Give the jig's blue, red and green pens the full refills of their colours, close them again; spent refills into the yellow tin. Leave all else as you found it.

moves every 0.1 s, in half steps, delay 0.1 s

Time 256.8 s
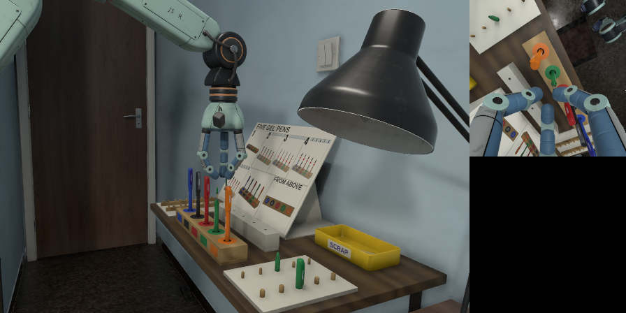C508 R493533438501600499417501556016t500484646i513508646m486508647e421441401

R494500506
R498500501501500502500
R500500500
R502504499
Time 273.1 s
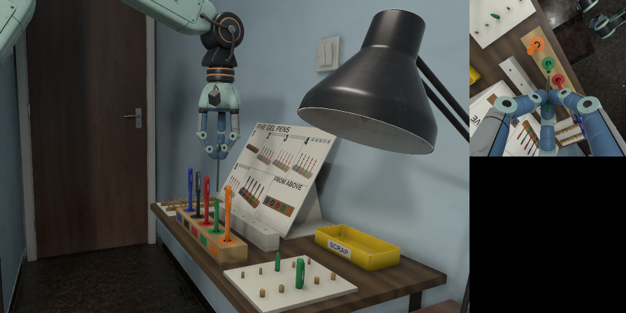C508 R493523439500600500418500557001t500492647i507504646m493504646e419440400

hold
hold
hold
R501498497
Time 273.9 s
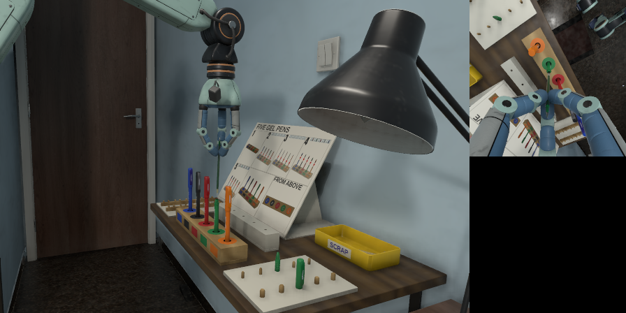C508 R493521438500600500418500557001t500492647i507504646m493504646e419439400

hold
R500502500
R500504500t500507496m507496497
R500508500
R498510501
R498510501
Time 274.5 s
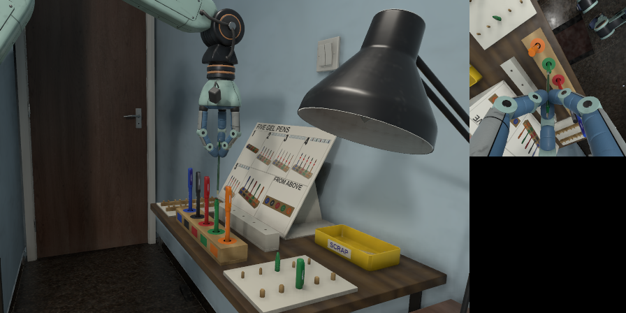C508 R493522438500600500418500557001t500492646i507504646m493504647e419439400

R500510500
R500500500
hold
hold
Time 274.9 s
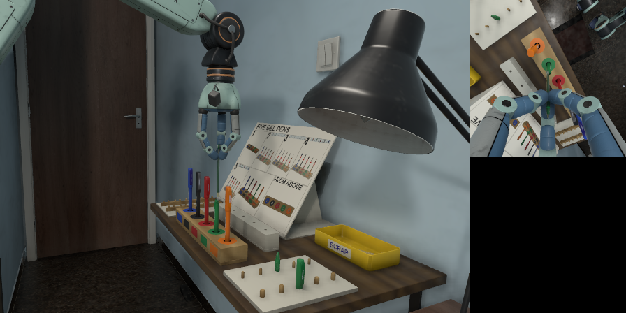C508 R493523438500600500418500557001t500492646i507504646m493504647e419439400

hold
hold
Rt500506497m508495495
hold
R500496500
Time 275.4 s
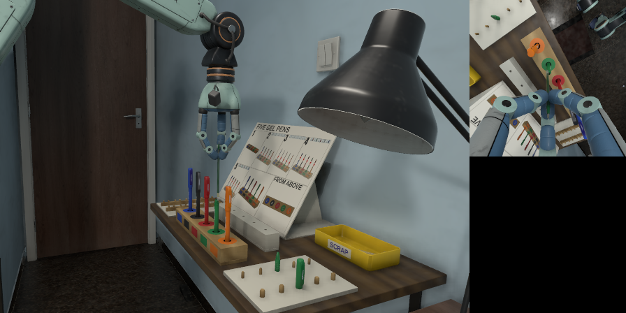C508 R493523438500600500418500557001t500492646i507504646m493504647e419439400

R500488500
hold
R500496500
hold
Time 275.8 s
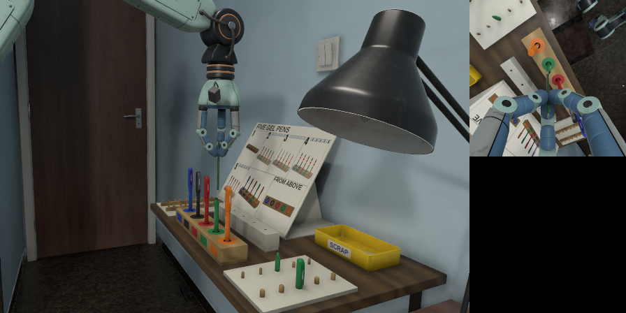C508 R493521438500600500418500557001t500492646i507504646m493504647e419439400

hold
R498500504
R498500508
R497500507
hold
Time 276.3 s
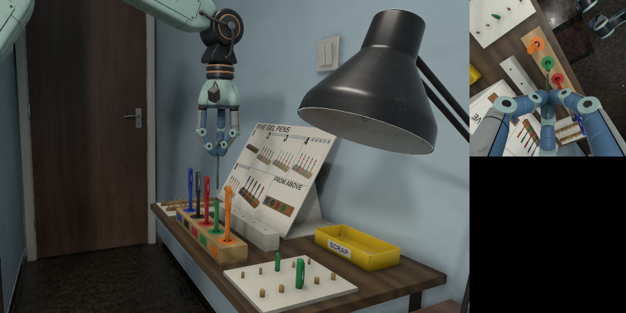C508 R493521440500600500418500557001t500492646i507504646m493504647e419439400

R500500500
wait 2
R500502500
R500506500
R500508500
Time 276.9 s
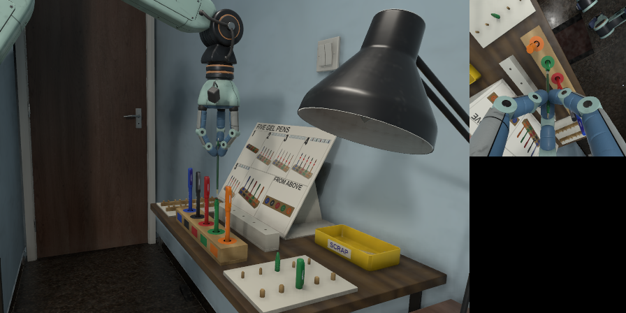C508 R493521440500600500418500557001t500492646i507504646m493504647e419439400

R500510500
R500510500
R500510500
R500500500
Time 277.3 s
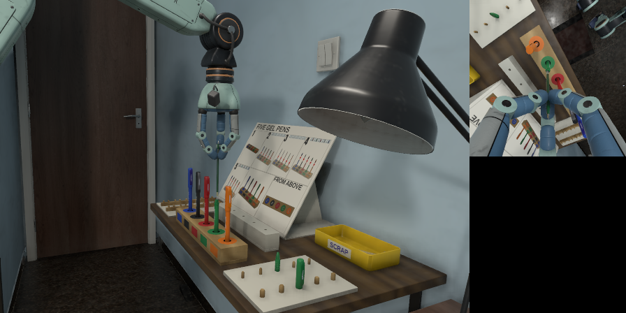C508 R493523440500600500418500557000t500492646i507504646m493504646e419439400

R500498500
hold
hold
hold
hold
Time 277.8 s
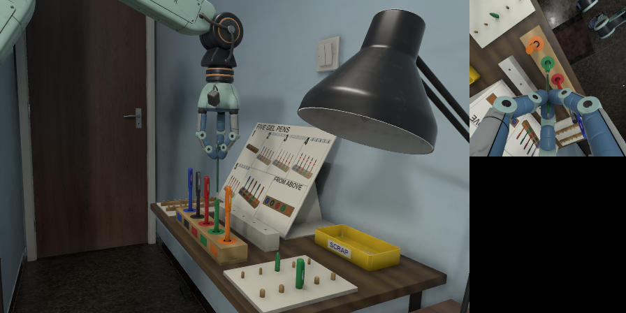C508 R493523440500600500418500557000t500492646i508504646m493504646e419439400

R500494500
R500488500
R500490500
hold
hold
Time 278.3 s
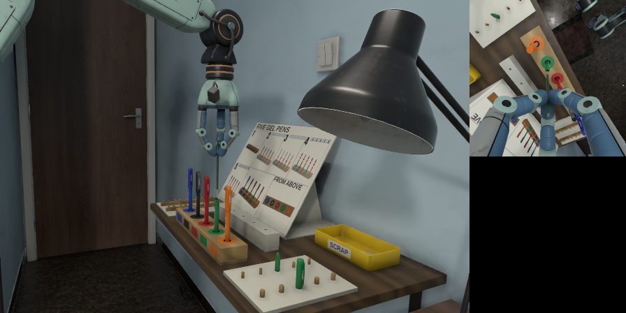C508 R493521440500600500418500557000t500492646i508504646m493504646e419439400

hold
R500502500
R500504500
R500506500
R500508500
R500510500
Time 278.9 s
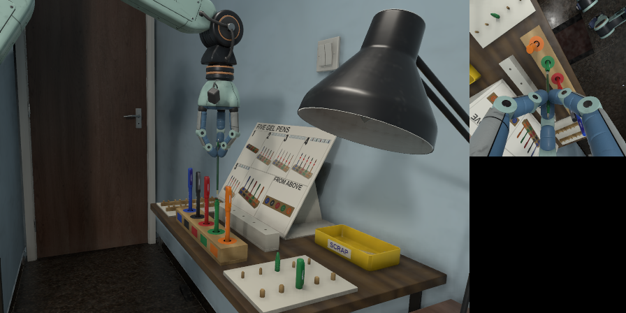C508 R493522440500600500418500557000t500492646i508504646m493504646e419439400

R500512500
R500500500
hold
hold
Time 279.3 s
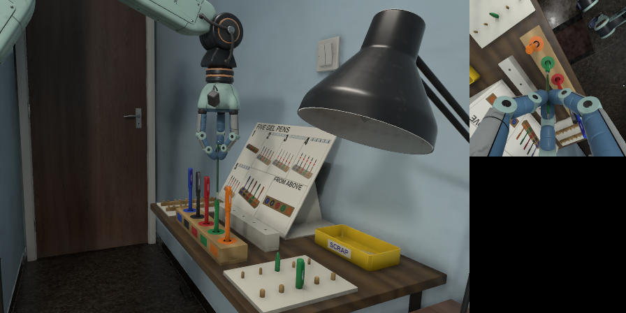C508 R493523440500600500418500557000t500492646i508504646m493504646e419439400

hold
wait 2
R500494500
R500488500
R500490500
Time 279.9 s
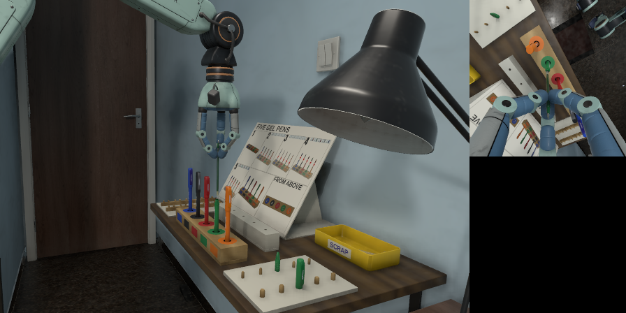C508 R493522440500600500418500557000t500492646i508504646m493504646e419439400

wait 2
R500500500
hold
R500502500
R500504500
R499508498
